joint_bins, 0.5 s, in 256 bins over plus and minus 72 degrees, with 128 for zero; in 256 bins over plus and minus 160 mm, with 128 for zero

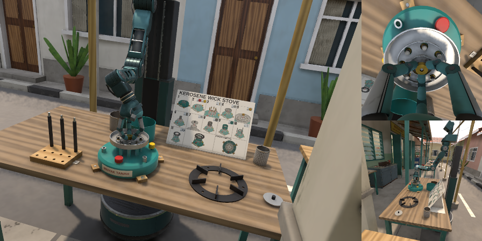R joints -13 20 77 39 -90 101, 473 163 134, -1 -1 -100, 9 -100 0, 21, tips 0 -19 151, 16 9 151, -16 9 152. Torso joints 827. Base. Camera 1309 621 595, -89 -26 -36, -32 94 12

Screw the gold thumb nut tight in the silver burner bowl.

117 114 148 81 170 227 13 128 119 133 141 135 136 113 136 137 128 128 128 128
